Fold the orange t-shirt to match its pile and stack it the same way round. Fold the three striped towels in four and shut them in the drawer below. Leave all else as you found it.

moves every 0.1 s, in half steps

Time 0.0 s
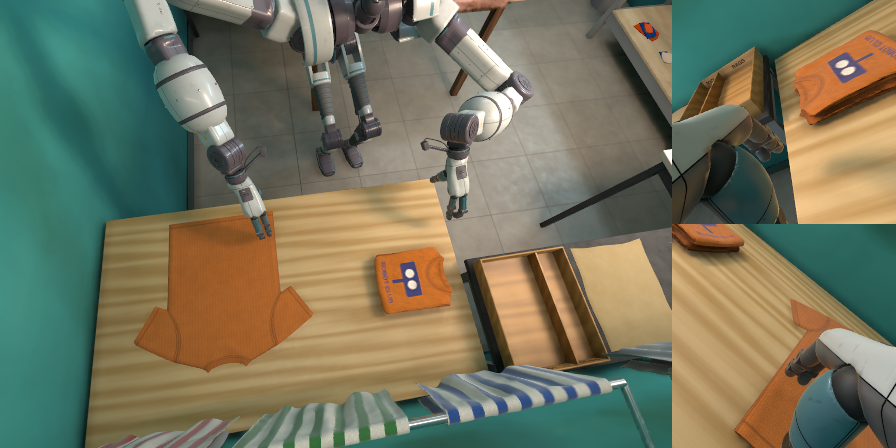C572 R445745340501600500535499406119t521486652i530630654m506630655e391617440 L600735355500600500466500594119t522514652i530370654m506370654e671720455

hold
E505490
E517465
E533431
E547401
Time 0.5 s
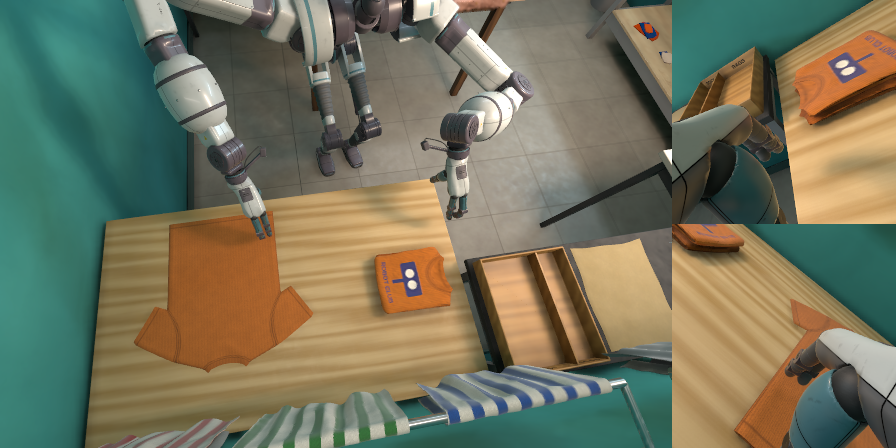C572 R445745340501600500535499406119t521486652i530630654m506630655e391617440 L600735355500600500466500594119t522514652i530370654m506370654e671720455

E554387
E550395
E537423
hold
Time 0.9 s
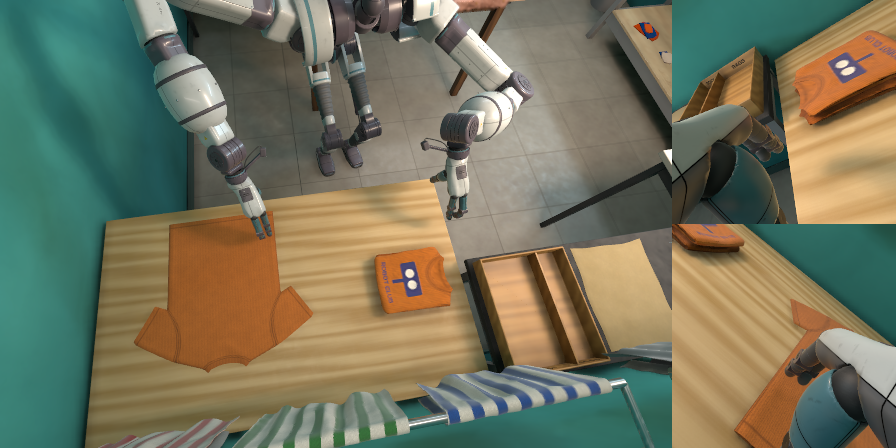C572 R445745341501600500535499406119t521486652i530630654m506630655e391617440 L600735355500600500466500594119t522514652i530370654m506370654e671720455

hold
hold
hold
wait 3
E501510
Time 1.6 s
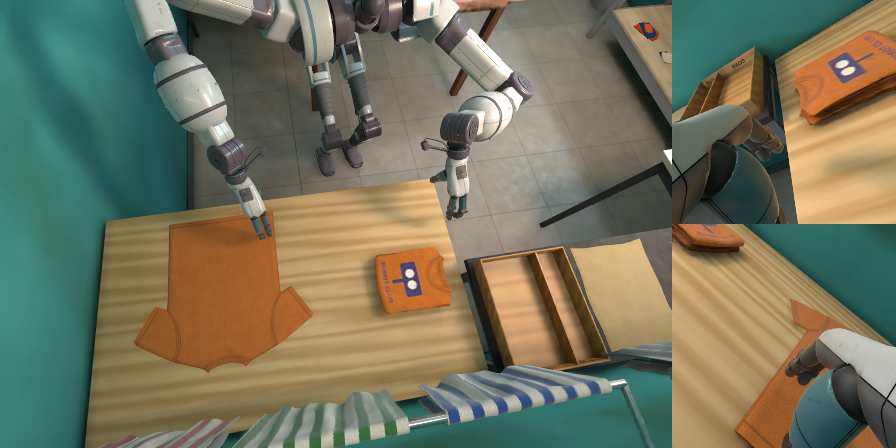C572 R445745340501600500535499406119t521486652i530630654m506630655e391617440 L600735355500600500466500594119t522514652i530370654m506370654e671720455

E503535
E506568
E509596
E510607
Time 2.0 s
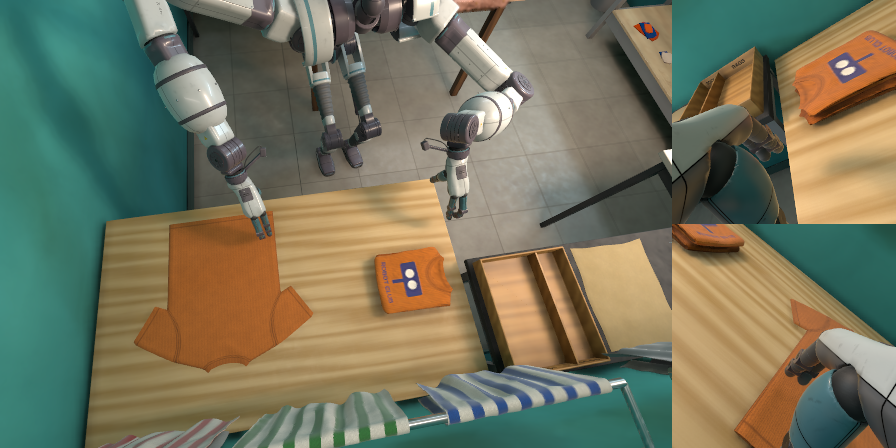C572 R445745341501600500535499406119t521486652i530630654m506630655e391617440 L600735355500600500466500594119t522514652i530370654m506370654e671720455

E509596
E506566
hold
hold
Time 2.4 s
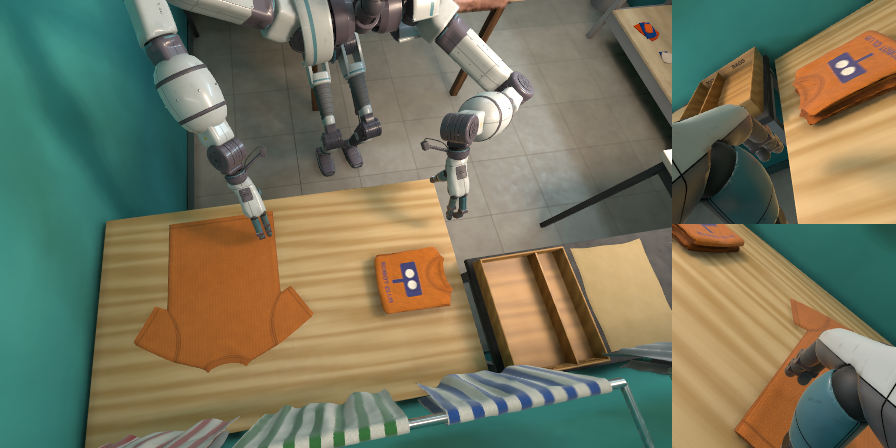C572 R445745340501600500535499406119t521486652i530630654m506630655e391617440 L600735355500600500466500594119t522514652i530370654m506370654e671720455

hold
hold
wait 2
R516486504t500501500i500499500m500499500 L506500499500498500500t500499500i500501500m500501500
R533472508t500504501i500496501m500495500 L511498498500496500500t500496501i500504501m500505500
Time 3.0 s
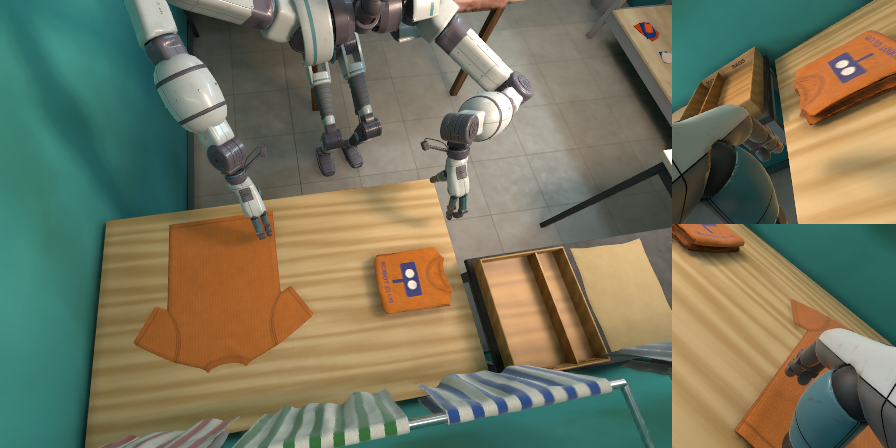C572 R446744341501600500535499406119t521487652i530629654m506630655e391617440 L601735355500600500466500594119t522513652i530371654m506370654e671720455

R552456513t500508501i500493501m500492500 L519498498500494500500t500492501i500507501m500508500
R562452515t500510501i500490501m500490500 L523496499500494500500t500490501i500509501m500510500
R570462517500498500500t500511500i500490500m500489500 L523496497500492500500t500489500i500510500m500511500
R572478518500496500500t500510500i500490500m500489500 L523496497500492500500t499490500i500510500m500511500
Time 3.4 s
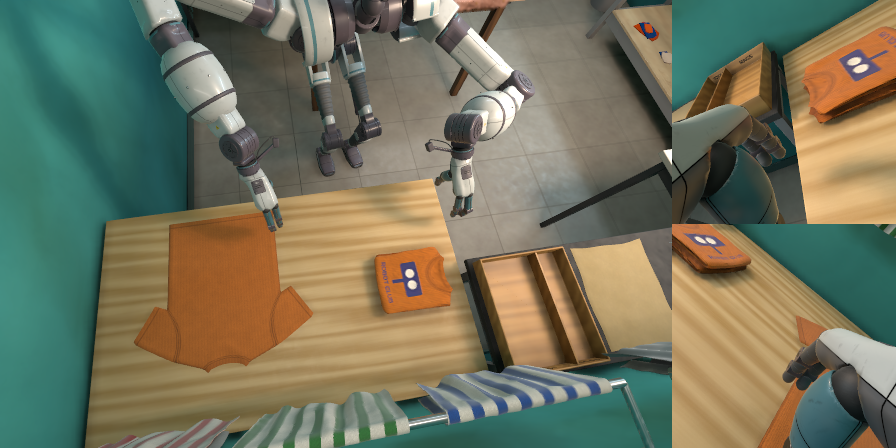C572 R458736344500600499535499406100t522498653i530617655m506619654e393614442 L605734355499600500462500592100t522502653i530382655m506381654e672720456

R574492518500494500500t500510500i500490500m500489500e502508484 L523498497500492500500t499490500i500510500m500511500
R574494518500492500500t500510500i500490500m500489500 L523498497500492500500t500490500i500510500m500511500
R575496520500492498500t500511500i500490500m500489500 L523498497500492500500t500489500i500511500m500511500
R575496522500492498500t500511500i500490500m500489500 L523496497500494500500t500489500i500510500m500511500
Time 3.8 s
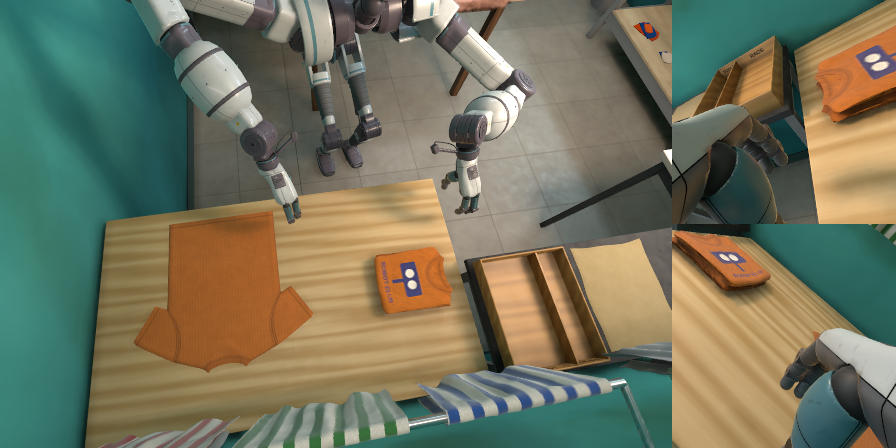C572 R473734348500600500539500408073t522511653i530605655m506605655e393616438 L609734354499600500456500590074t521489653i530395655m506395654e673720457

R572498524500492500500t500510500i500489500m500489500 L521496497500494498500t500490500i500510500m500511500
R574498524500490500500t500510500i500489500m500489500 L521496497500492498500t500490500i500511500m500511500
R574498524500490498500t500509500i500489500m500490500e519502465 L523498497500492500500t500491500i500511500m500510500
R576498525500490498500t500509500i500495500m500495500 L525498498500492500500t500491500i500505500m500505500
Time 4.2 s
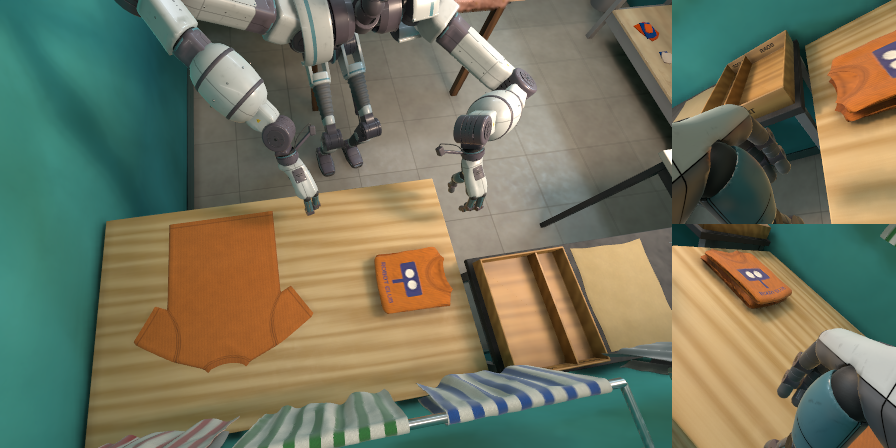C572 R487734353500600500545500411047t521523653i530591655m506591655e396617432 L614733353500600500452500588048t521477653i530409655m506409655e674719458

R578496527500492500500t500500499i500497500m500499500 L523496497500492500500t500498500i500504500m500503500
R577498529500492500500t501511498i500490498m500495499 L523496497500492500500t500497500
R575498529500490498500t500501500i500498500m500498500 L523496497500492500500i500504500
R575498529500490498500t500502500i500498499 L523498497500492500500t501491498i500507498m500504499
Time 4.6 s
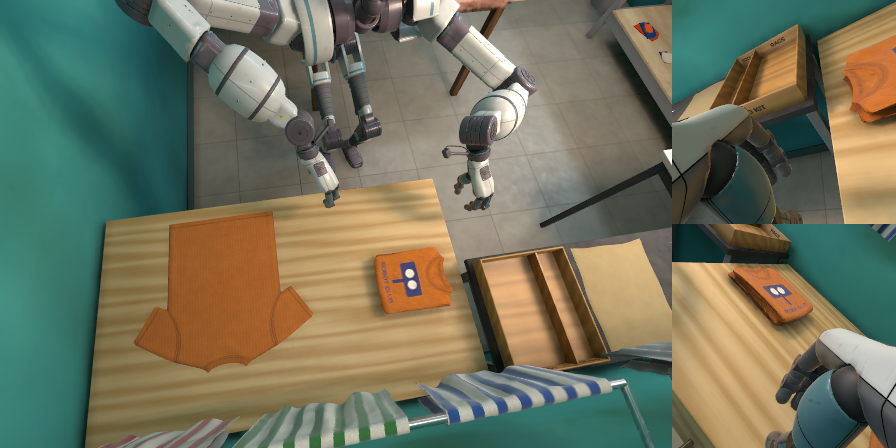C572 R503733359500600500550500413033t522531652i530583654m506586654e402617424 L619732353500600500447500585040t521472653i530413655m506412654e675719459

R579498530500492498500t499498501i500504500e545490459 L523496497498492500500t500499500i500500499m500501500e507490506
R581498532500492500500i500502500m500501500e552486457 L523496497498492500500i500498500
R581498532500492500500e554488458 L525496498500494500500i500496501
R581498532499490498500 L523498497500494500500m500499500
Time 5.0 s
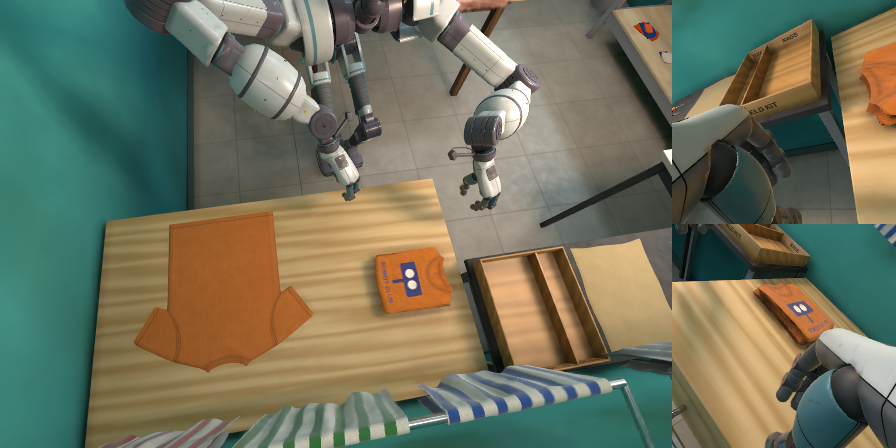C572 R519733365499600500555500416037t521529653i530587654m506587654e412614415 L623732353500600500443500582037t521471653i530413654m506413654e676717460

R580500534500490498500e540512452 L521498497500492500500
R580500536500490498500e539520450 L521496497500492500500
R580500536500492498500e538530445 L521496497500492498500
R581500538500492498500e535540443 L523496497500492498500
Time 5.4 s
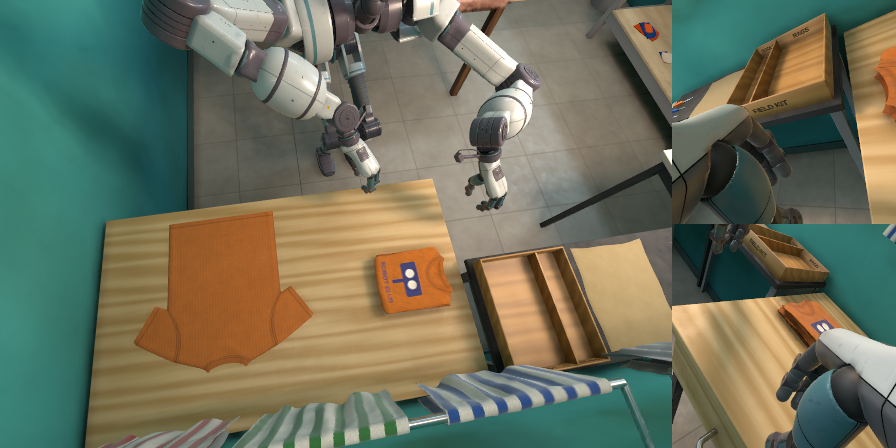C572 R535733372500600500560500420037t521529653i530587654m506587654e422617405 L628731352500600500439500579038t521471653i530413655m506413654e677716461

R583500539500490500500e533556434 L523498497500492500500
R583500539500490500500e542552436 L523498497500494500500
R585500539500492498500e551554436 L523498497500494500500
R585500539500492498500e552554439 L523496499500492500500
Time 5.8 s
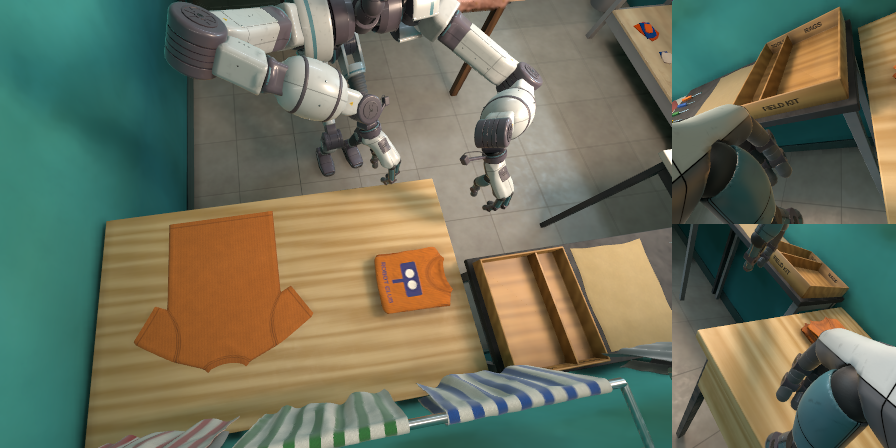C572 R551733381499600500565500424037t521529653i530587654m506587654e431626393 L632731351500600500435500576038t521471653i530413655m506413654e677716461

R570500534500492498500e549542452 L519496498
R552502525500494498500e537530466 L513498499500496500500
R527500515e519520482 L506500499
hold
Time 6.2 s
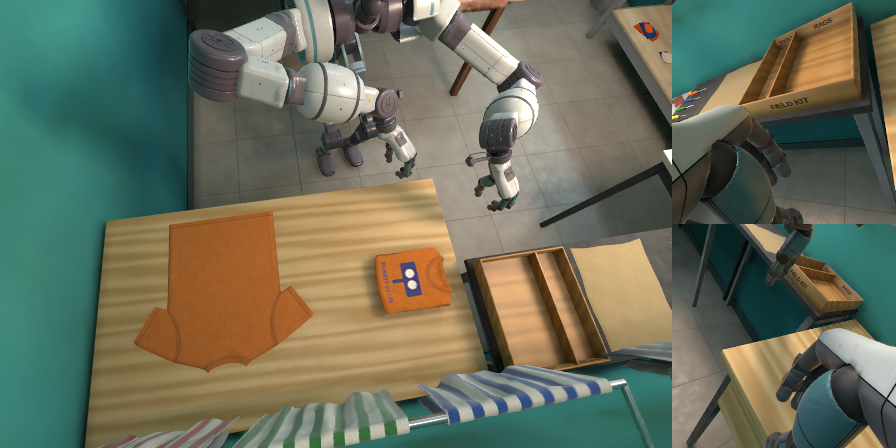C572 R563733386500600500568500426037t521529653i530587654m506587654e439633385 L636730351500600500432500574038t521471653i530413655m506413654e678715462

L500500500
hold
hold
B502499497
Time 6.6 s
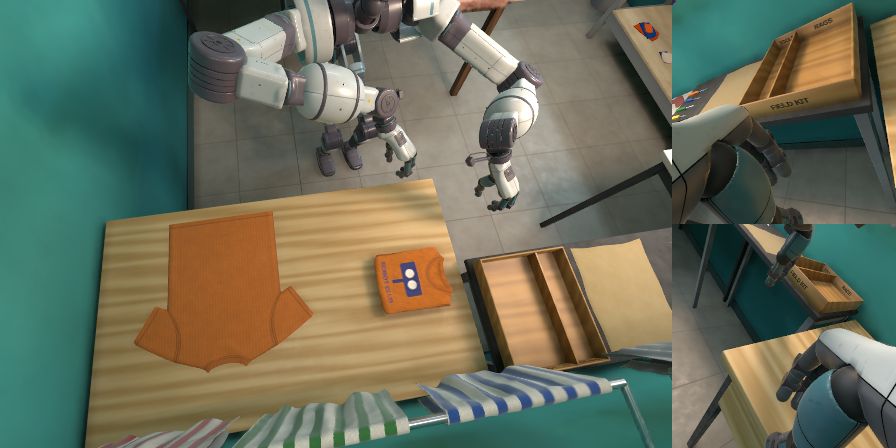C572 R563733386500600500568500426037t521529653i530587654m506587654e439633385 L636730351500600500432500574038t521471653i530413655m506413654e678715462

B507494488
B515488473
B523480458
B530474445
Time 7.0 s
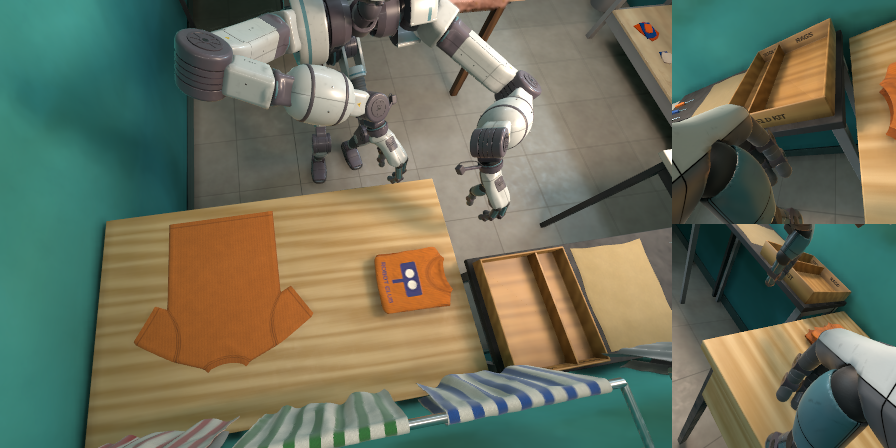C572 R552732378500600500563500422037t521529653i530587654m506587654e428633384 L623730339499600500437500578038t521471653i530413655m506413654e671715446

B535468435
B539464427
B541461422
B542460420
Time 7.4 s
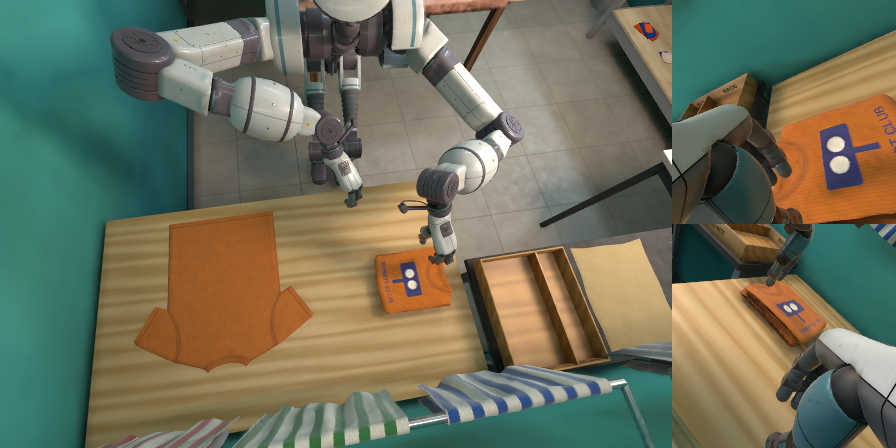C572 R513733356500600500547500411037t521529653i530587654m506587654e393633387 L575730303500600500454500589038t521471653i530413655m506413654e644715399

B542461420
B540463423
B537466429
B533470438
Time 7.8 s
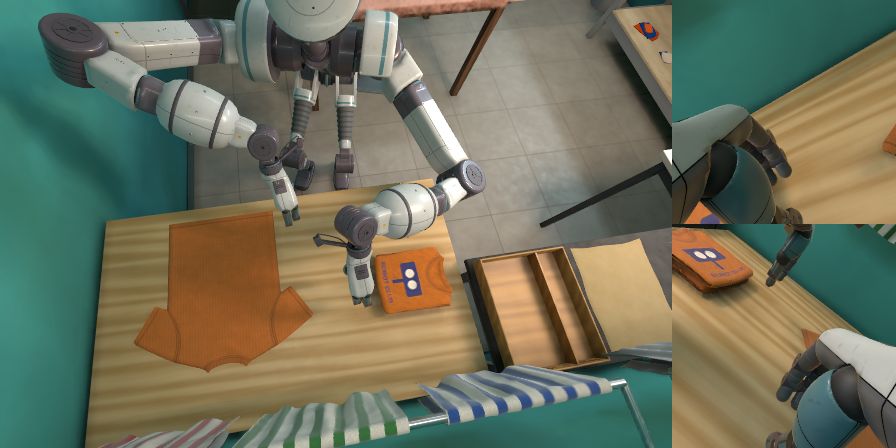C572 R467733341501600500526500404037t521529653i530587654m506587654e356633397 L515731276500600501474499596038t521471653i530413655m506413654e604715355

B527476450
B520482463
B512489477
hold
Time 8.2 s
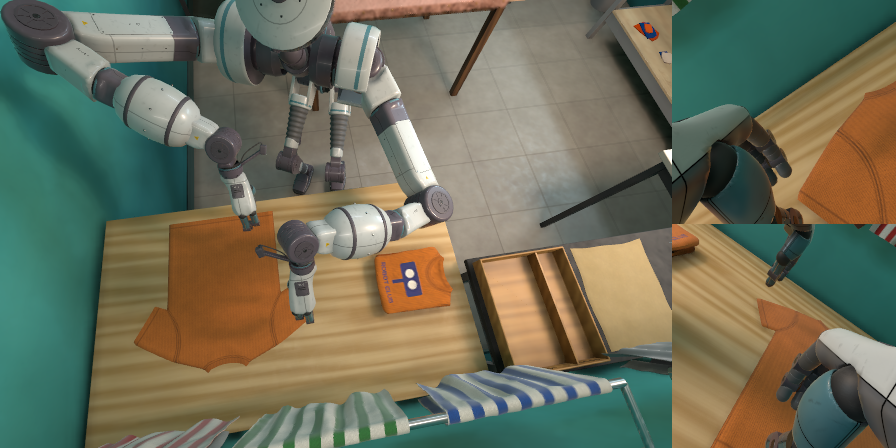C572 R441733337501600500515500401037t521529653i530587654m506587654e338633406 L482730268501600501485500599038t521471653i530413655m506413654e579715336

hold
hold
hold
hold
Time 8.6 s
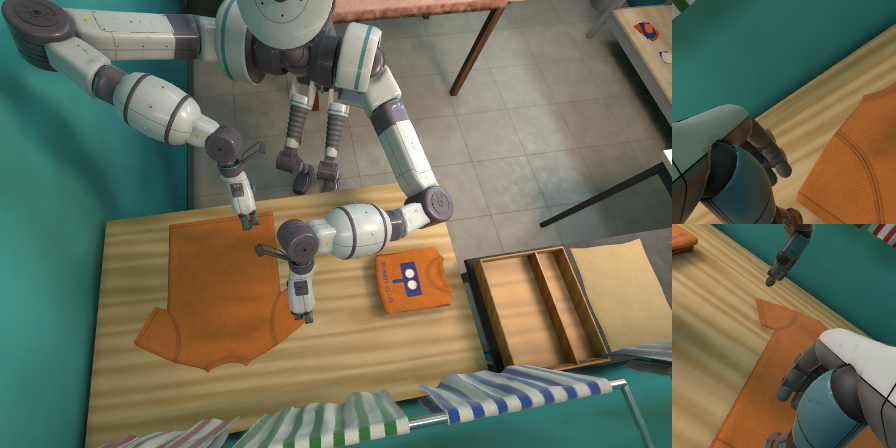C572 R442733338500600500515500401037t521529653i530587654m506587654e338633406 L483730268500600500485500599038t521471653i530413655m506413654e579715336

hold
hold
hold
R511508502e499522485 L498510494
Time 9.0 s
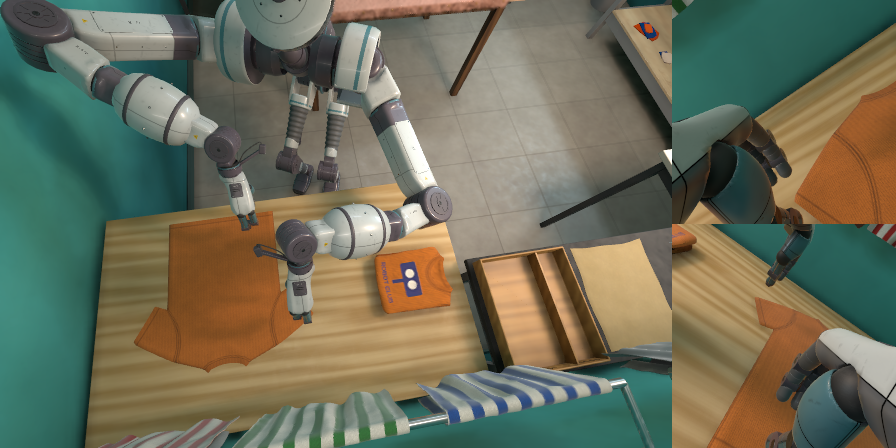C572 R441733338500600500515500401037t521529653i530587654m506587654e338633406 L482730268500600500485500599038t521471653i530413655m506413654e579715336

R523520504e496538472 L491524486
R532532505e506546457 L486540480500498500500
R534538505500498500500e509550454 L487546477
R532542505e505560456 L491550482
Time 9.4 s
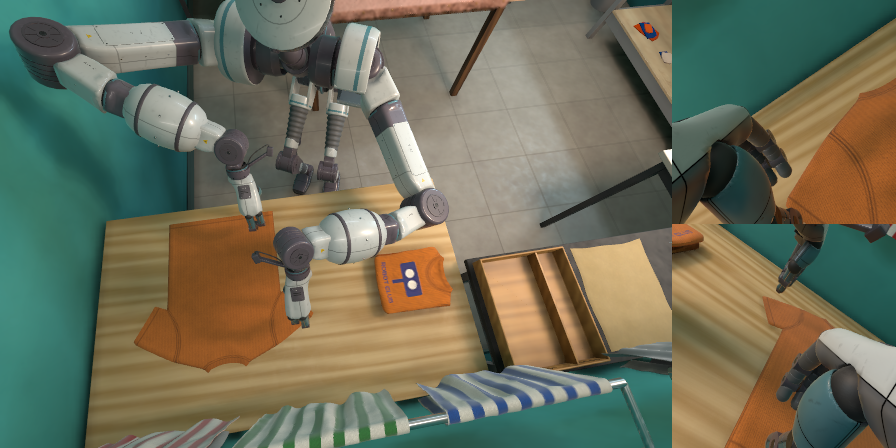C572 R446738339500600500515500401037t521529653i530587654m506587654e339642399 L480737265500600500484500599038t521471653i530413655m506413654e577718336

R525544504500498500500e505554462 L491550486
R514546503e500562470 L493552492
R507548502500498500500e491566480 L496550495498498501500
R500542500e491556488 L499542498
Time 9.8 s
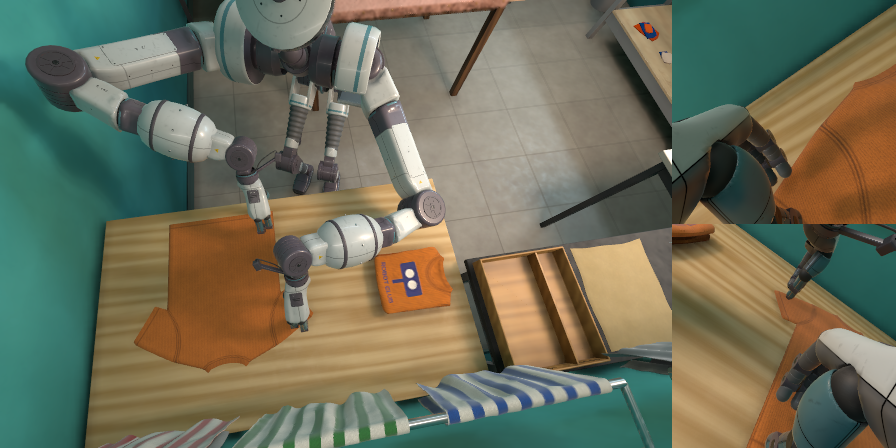C572 R450747339500600500516500401037t521529653i530587654m506587654e339654392 L479747263500600500484500599038t521471653i530413655m506413654e576722337

R500532500e495538491 L500534500
R500520500 L501522502
R502512499 L500512500
R501514502 L501514502
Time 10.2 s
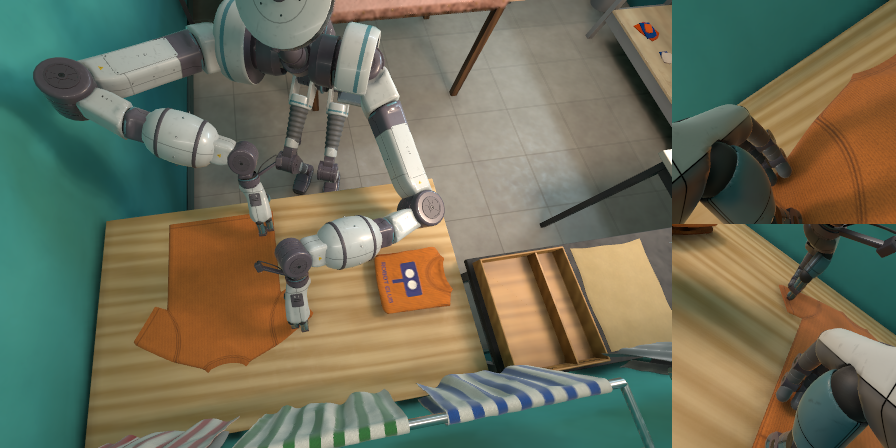C572 R450752339500600500517500401037t521529653i530587654m506587654e338659391 L479752263500600500483500599038t521471653i530413655m506413654e576725338

R500508500 L499508498
hold
R500502500 L500502500
hold
Rt500499500
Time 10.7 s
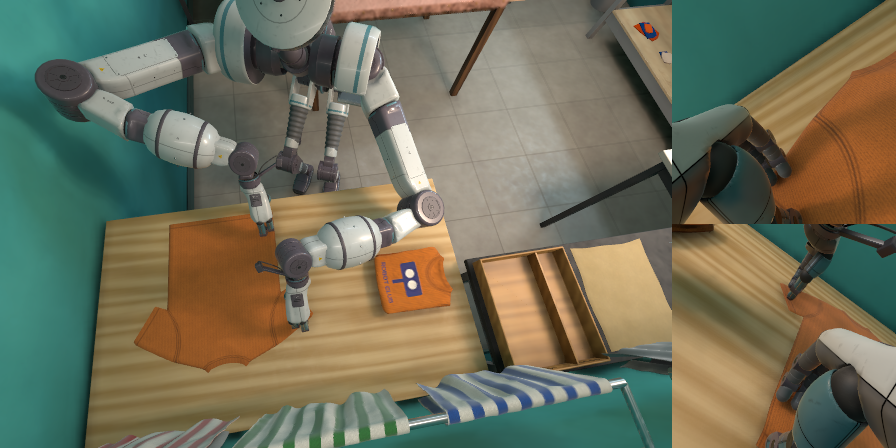C572 R450753339500600500517500401038t521529653i530587654m506587654e338660390 L479753263500600500483500599038t521471653i530413655m506413654e576725338

hold
Rt501499500i500501500
R500504500 L500506500
R500506500 Lt501500500
R500508500i500501501 L500508500
L500510500t501500500
hold
Rt501499501m500500501 Li501500500
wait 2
R499508496t501501500i500498500m500498500 L499508498t500499500i500501500m500501500
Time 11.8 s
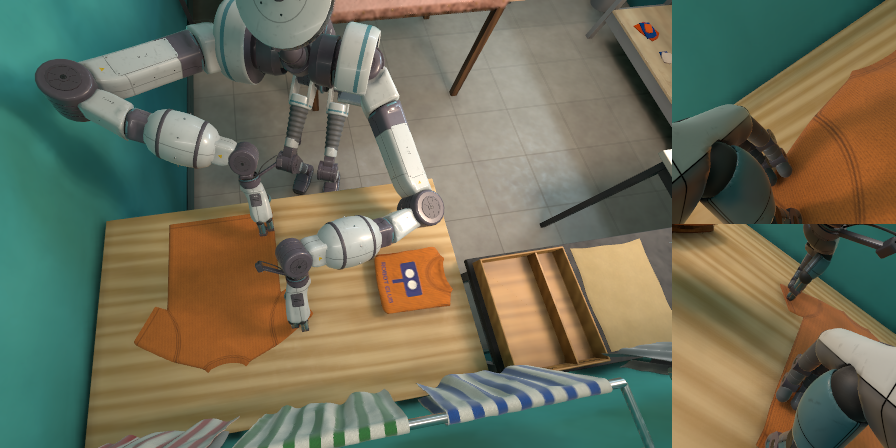C572 R450753339500600500517500401037t521529654i530587655m506587655e338660390 L479753263500600500483500599037t521471653i530413655m506413654e576725338

R500508494t500505500i500494500m500494500 L499506498t500496500i499505500m500504500
R500506494t500506500i500494500
R500506494i500494500m500494500 Lt500496500i500505500m500504500
R500508494t500506500i500494500m500494500 Lt500496500i500505500m500504500
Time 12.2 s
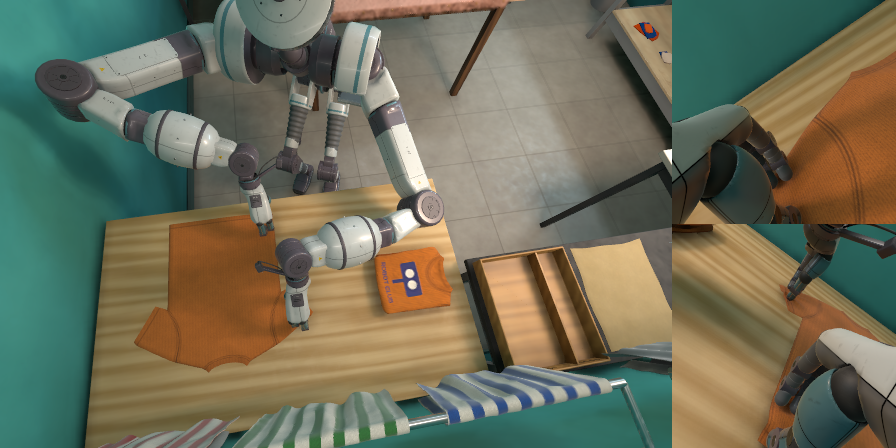C572 R450753338500600500517500401026t521534654i530580655m506580655e339660390 L479753263500600500483500599030t521468653i530418655m506417654e576725338

R500508494t500506500i500494500m500494500 Lt500496500i500505500m500504500
R500508494t500506500i500493500m500494500 Lt500496500i500505500m500504500
R500508494t501506500i500493500m500494500 Lt500495500i500505500m500504500
R502508493t501507499i500493499m500494499 Lt500495500i500506500m500504500
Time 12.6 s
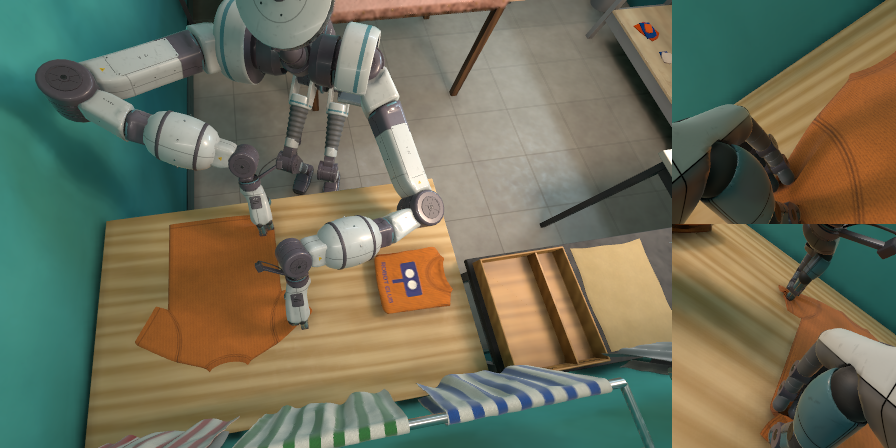C572 R450753337500600500517500401013t521540654i530572655m506573655e339660390 L479753263500600500483500599020t521464653i530424655m506422654e576725338

R502508493t501507499i500493499m500494499 Lt500495500i500506500m500504500
R502508493t500506500i500494500m500494500 Lt500495500i500506500m500504500
R500506494t500505500i500495500 Lt500494500i500506500m500504501
Rt500505500i500494500m500495500 Lt500494500i500506500m500504501
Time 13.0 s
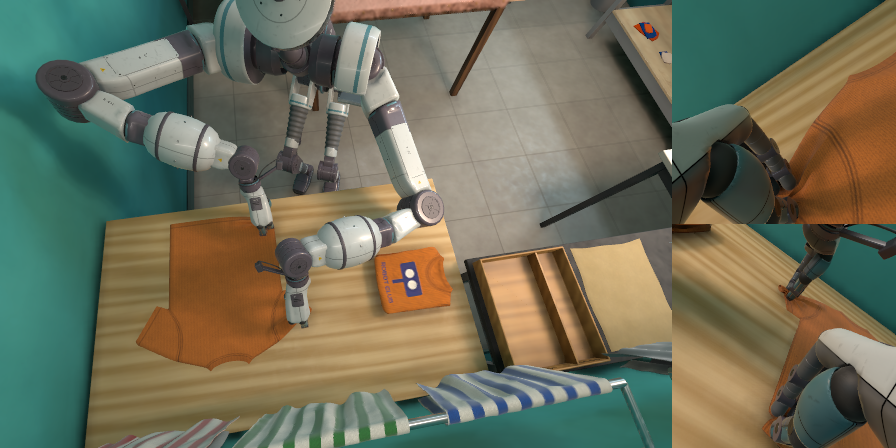C572 R451753336500600500517500401002t521544654i530566655m506567655e340659389 L479753263500600500483500599009t521459654i530431655m506427655e576725338

Rt500507499i500494499m500494499 Lt500494500i500507500m500505500
Rt500502499m500494499 Lt500493499i500507499m500506499
Rt501510497i500493497m500497498 Lt500493500m500506500
Rt502523492i499485494m501493496 Lt500493500i500504499m500505500
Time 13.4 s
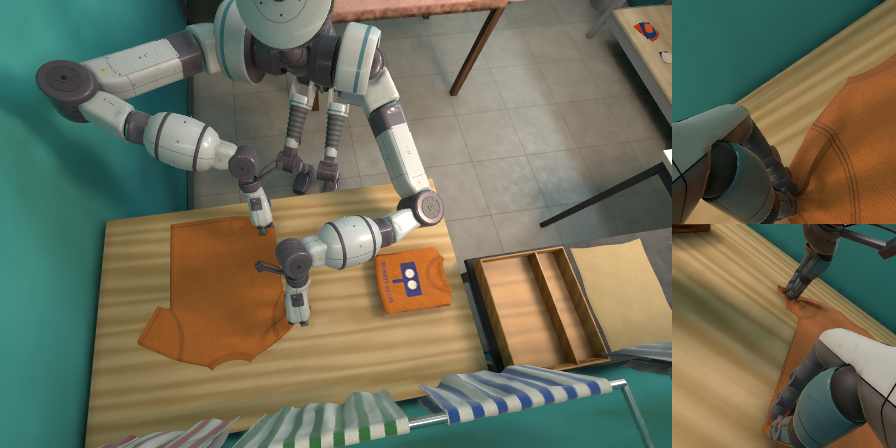C572 R451753336500600500517500401000t521544654i530563655m506565655e340659389 L479753263500600500483500599000t521455654i530440654m506434655e576725338

Rt504535486i499478490m501490494 Lt500498499m500505500
Rt505538484i498476489m501488494 Lt501490497i500503499m500503499
Lt502478492i499512495m500507496
Lt504466486i498520491m501510494
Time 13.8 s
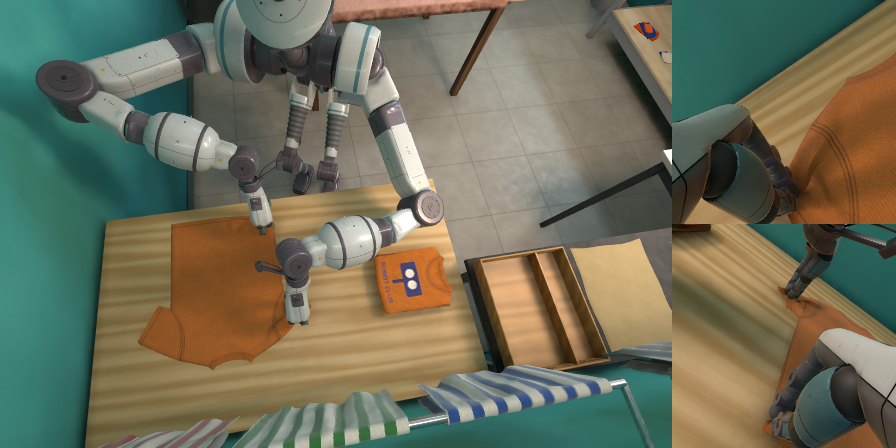C572 R451753336500600500517500401000t521548653i531561655m506562653e340659389 L478753263500600500483500599000t521451653i530440654m506437654e576725338

Lt505464484i498522489m501511494
L501504497
R501498497 L501498497
R499490498 L501492497
R499484498 L499484498
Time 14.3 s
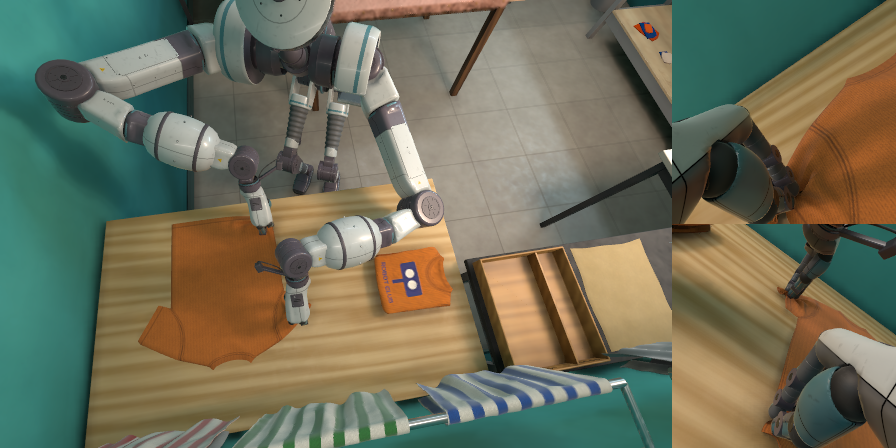C572 R451752336500600500517500401000t521549653i531561655m506562653e340659389 L479752263500600500483500599000t520449653i531440654m506438654e576725338

R496478500 L498478501
R494474500 L496472501
R491474499 L496472500
R493482498 L497482499
